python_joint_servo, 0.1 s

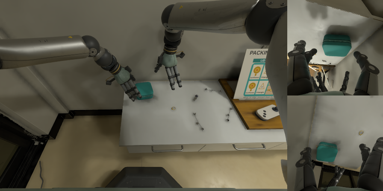R joints 114 8 -129 65 -67 42 -64, 637 -109 125, -9 6 -99, -86 -50 5, 126, tips 0 -76 145, 23 103 129, 0 74 147, -23 102 129. L joints 101 34 -111 91 -43 19 -16, 612 52 80, 9 -52 -85, 99 16 1, 101, tips 0 61 145, 23 -82 144, 0 -58 147, -23 -89 140. Torso joints 279. Base. Head 0 50. Camera 132 1 578, 64 0 -77, 0 -100 0
right.servo_j([1.982, 0.146, -2.250, 1.128, -1.174, 0.728, -1.124])
right.gripper.move(0.126)
right.move_thumb(0.000, -0.076, 0.145)
right.move_index(0.023, 0.103, 0.129)
right.move_middle(0.000, 0.074, 0.147)
right.move_ring(-0.023, 0.102, 0.129)
left.servo_j([1.757, 0.586, -1.944, 1.583, -0.756, 0.335, -0.286])
left.gripper.move(0.101)
left.move_thumb(0.000, 0.061, 0.145)
left.move_index(0.023, -0.082, 0.144)
left.move_middle(0.000, -0.058, 0.147)
left.move_ring(-0.023, -0.089, 0.140)
torso.move(0.279)
base.move(0.000, 0.000, 0.000)
head.move(0.001, 0.874)

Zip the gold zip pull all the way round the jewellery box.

right.servo_j([2.067, 0.208, -2.253, 1.227, -1.204, 0.667, -1.125])
right.move_index(0.023, 0.102, 0.130)
right.move_ring(-0.023, 0.102, 0.130)
left.servo_j([1.912, 0.556, -1.979, 1.656, -0.951, 0.353, -0.221])
left.gripper.move(0.113)
left.move_thumb(0.000, 0.066, 0.146)
left.move_index(0.023, -0.097, 0.134)
left.move_middle(0.000, -0.065, 0.147)
left.move_ring(-0.023, -0.098, 0.133)
head.move(-0.001, 0.874)
